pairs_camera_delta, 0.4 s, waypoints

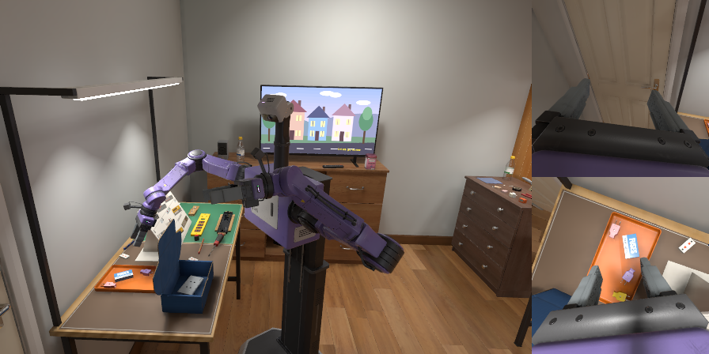R -560 271 1389, -41 91 6, -51 -29 81, 62. L -134 47 791, -93 17 -34, -34 0 94, 94. Base. Camera 1687, 2 -95 -32

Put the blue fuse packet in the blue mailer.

R: position x=-68 y=+123 z=+37 rotation rx=-0.6 ry=+0.6 rz=+0.9 | L: position x=+0 y=+0 z=+0 | base forward=+0 left=+0 turn_left=+0.0
